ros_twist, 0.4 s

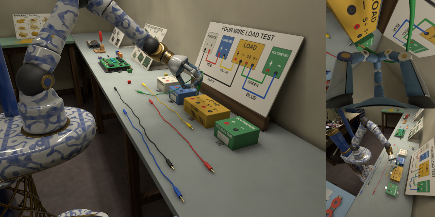R 638 -84 168, 57 -68 -45, 47 -18 87, 6, tips 0 -16 128, 7 -5 135, -8 -5 135. Base. Camera 137 -855 474, 36 83 -43, 92 -40 0

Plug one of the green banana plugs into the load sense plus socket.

twist: {linear: {x: 0.056, y: -0.045, z: -0.060}, angular: {x: 0.25, y: -0.37, z: -0.10}}
gripper: {position: 0.018}
thumb: {thumb_x: 0.000, thumb_y: 0.000, thumb_z: 0.000}
index: {index_x: 0.000, index_y: 0.000, index_z: 0.000}
middle: {middle_x: 0.000, middle_y: 0.000, middle_z: 0.000}
cmd_vel: {linear: {x: 0.000, y: 0.000}, angular: {z: 0.000}}
